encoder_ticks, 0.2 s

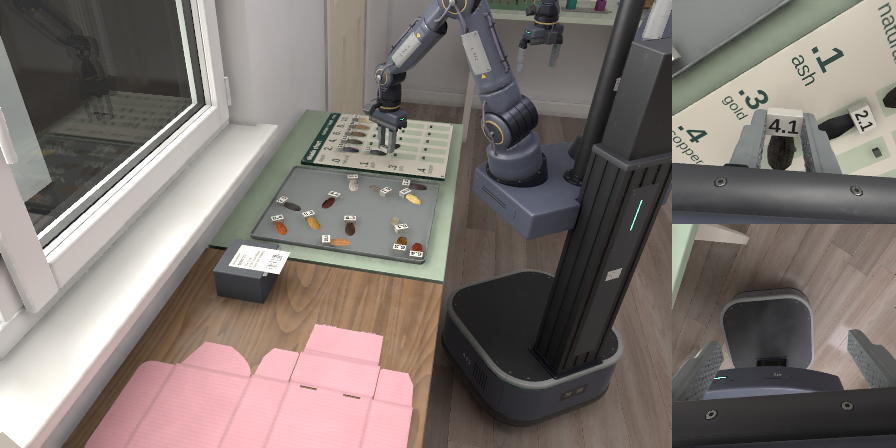R joints -25 11 5 106 -19 74 37, 361 -109 241, 0 0 -100, 0 -100 0, 110. L joints 13 15 -24 116 -17 40 87, 327 415 69, -1 0 -100, 94 35 -1, 29. Torso joints 430. Base. Camera -992 1068 815, 77 -29 -58, -35 -94 0
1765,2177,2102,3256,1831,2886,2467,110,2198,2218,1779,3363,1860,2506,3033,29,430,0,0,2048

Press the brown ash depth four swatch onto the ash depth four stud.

1765,2177,2102,3256,1831,2887,2467,110,2214,2288,1852,3264,1862,2544,2822,19,430,0,0,2048
